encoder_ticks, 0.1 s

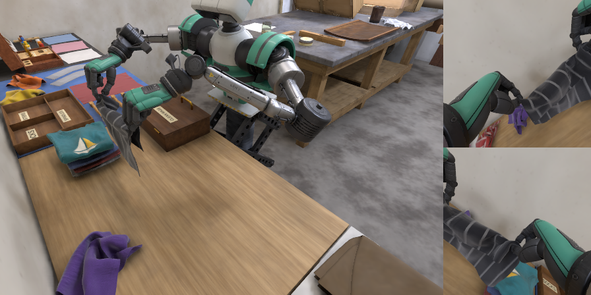R joints 97 41 -73 114 43 -74 67, 577 -39 280, 38 14 -91, 91 12 40, 0, tips 16 42 123, 17 54 124, 7 45 63, -10 43 56, -22 42 51. L joints 75 59 -47 116 55 -63 41, 581 170 278, 37 -19 -91, -89 21 -41, 0, tips 10 -45 122, 19 -49 124, 7 -46 62, -10 -44 56, -22 -42 51. Torso joints 226. Base. Camera 778 719 641, -53 -57 -63, -73 68 0
3157,2510,1214,3340,2538,1209,2815,0,16,42,123,17,54,124,7,45,63,-10,43,56,-22,42,51,2899,2720,1511,3373,2674,1331,2511,0,10,-45,122,19,-49,124,7,-46,62,-10,-44,56,-22,-42,51,226,0,0,2048

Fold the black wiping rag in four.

3157,2510,1214,3339,2538,1209,2814,0,22,81,98,25,17,99,7,45,63,-10,43,56,-22,42,50,2899,2719,1511,3372,2674,1331,2511,0,17,-61,115,20,-34,116,7,-46,62,-10,-44,56,-22,-42,51,226,0,0,2048
